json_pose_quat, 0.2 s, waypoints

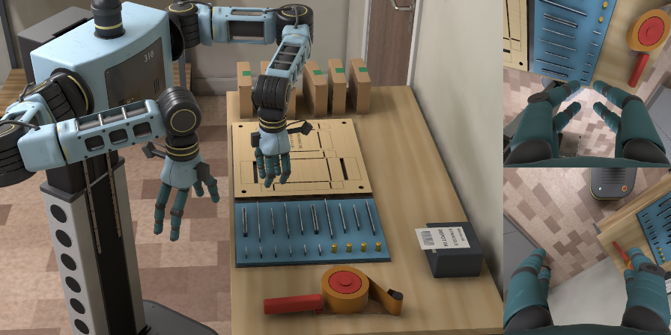R 437 -255 1168, 0 0 -100, 0 100 0, 112, tips 19 -66 131, 19 66 131, -19 66 131, -19 -66 131. L 429 71 1046, 0 1 -100, 76 -65 -1, 17, tips 19 16 131, 19 -17 131, -19 -17 131, -19 17 131. Base. Camera 1151 -1137 2056, -44 69 -57, 85 53 -2
{"right": {"position": [0.437, -0.255, 1.168], "rotation": [0.001, 0.000, -1.000, 0.000], "gripper": 0.112, "thumb": [0.019, -0.066, 0.131], "index": [0.019, 0.066, 0.131], "middle": [-0.019, 0.066, 0.131], "ring": [-0.019, -0.066, 0.131]}, "left": {"position": [0.429, 0.071, 1.046], "rotation": [0.004, -0.909, -0.417, 0.001], "gripper": 0.017, "thumb": [0.019, 0.016, 0.131], "index": [0.019, -0.017, 0.131], "middle": [-0.019, -0.017, 0.131], "ring": [-0.019, 0.017, 0.131]}, "base": [0.000, 0.000, 0.000]}

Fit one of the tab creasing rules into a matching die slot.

{"right": {"position": [0.438, -0.256, 1.168]}, "left": {"position": [0.420, 0.061, 1.015], "rotation": [0.004, -0.858, -0.513, 0.001], "gripper": 0.011, "thumb": [0.019, 0.015, 0.131], "index": [0.019, -0.015, 0.131], "middle": [-0.019, -0.015, 0.131], "ring": [-0.019, 0.015, 0.131]}}
